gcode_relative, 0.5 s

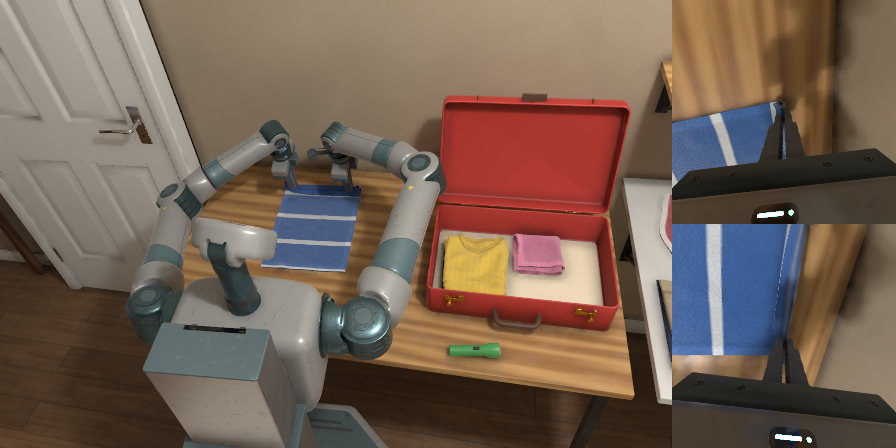R 766 -86 799, 25 -2 -97, 97 -2 25, 6. L 772 104 799, 24 0 -97, 97 -2 24, 6. Base. Camera -578 -392 2050, 67 18 -72, 15 -98 -11

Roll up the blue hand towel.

T1 G91 G1 X-12.9 Y-0.3 Z1.8 A-0.1 B-14.3 C-0.1 S7.1
T2 G91 G1 X-12.6 Y0.2 Z1.3 A-0.4 B-14.2 C-0.1 S7.2
